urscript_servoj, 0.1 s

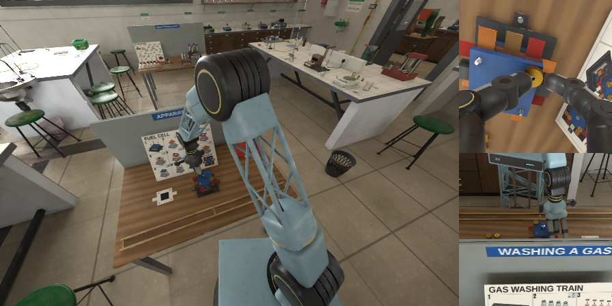R joints -35 35 2 107 -2 37 7, 578 378 899, 1 0 -100, 86 51 1, 13, tips 0 -16 172, 30 119 162, 0 20 177, -30 114 165. Torso joints 492. Camera 20 200 1644, 69 -2 -73, -3 -100 0
servoj([-0.6064, 0.6159, 0.0324, 1.8688, -0.0347, 0.6510, 0.1198])
rq_move(234)
set_thumb([0.000, -0.016, 0.172])
set_index([0.030, 0.119, 0.162])
set_middle([0.000, 0.020, 0.177])
set_ring([-0.030, 0.114, 0.165])
set_torso([0.492])

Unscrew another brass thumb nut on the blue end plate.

servoj([-0.6655, 0.6197, -0.0429, 1.8769, 0.0362, 0.6408, 0.3475])
rq_move(193)
set_thumb([0.000, -0.034, 0.177])
set_index([0.030, 0.125, 0.157])
set_middle([0.000, 0.028, 0.178])
set_ring([-0.030, 0.124, 0.157])
